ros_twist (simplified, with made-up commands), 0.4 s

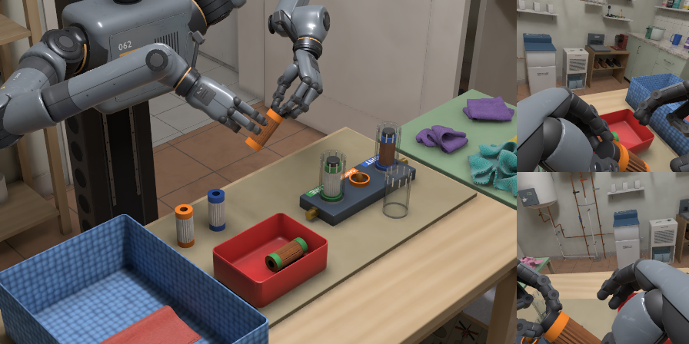R 510 -12 1109, 10 70 -71, 99 -14 0, 64, tips 17 6 123, 27 87 125, 6 87 125, -13 40 67. L 518 74 1106, -11 -70 -71, -99 14 0, 19, tips 16 -28 123, 25 -64 125, 6 -64 124, -13 -42 57. Base. Camera 1738 -1019 1990, -64 54 -54, 65 76 -1

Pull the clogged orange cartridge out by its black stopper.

right_twist: {linear: {x: 0.001, y: 0.060, z: -0.066}, angular: {x: 0.00, y: 0.00, z: 0.00}}
right_gripper: {position: 0.053}
right_thumb: {thumb_x: 0.000, thumb_y: 0.016, thumb_z: 0.000}
right_index: {index_x: -0.001, index_y: -0.013, index_z: 0.000}
right_middle: {middle_x: 0.000, middle_y: -0.013, middle_z: 0.001}
right_ring: {ring_x: 0.000, ring_y: 0.000, ring_z: 0.000}
left_twist: {linear: {x: 0.000, y: 0.000, z: 0.000}, angular: {x: 0.00, y: 0.00, z: 0.00}}
left_gripper: {position: 0.004}
left_thumb: {thumb_x: 0.000, thumb_y: 0.000, thumb_z: 0.000}
left_index: {index_x: 0.000, index_y: 0.000, index_z: 0.000}
left_middle: {middle_x: 0.000, middle_y: 0.000, middle_z: 0.000}
left_ring: {ring_x: 0.000, ring_y: 0.000, ring_z: 0.000}
cmd_vel: {linear: {x: 0.000, y: 0.000}, angular: {z: 0.000}}
